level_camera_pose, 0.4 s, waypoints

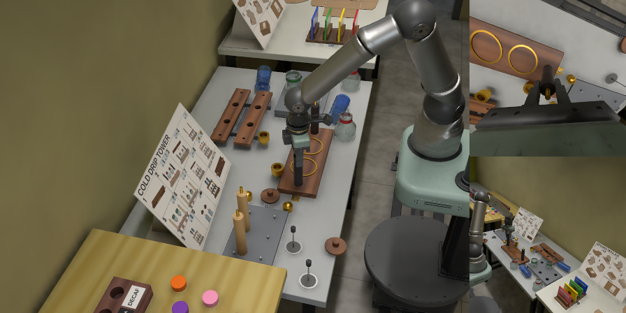R 104 1084 1163, 0 100 0, 12 0 -99, 28. Camera 1217, -6 67 74, 100 8 0
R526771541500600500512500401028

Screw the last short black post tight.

R526771541500600500514500401039
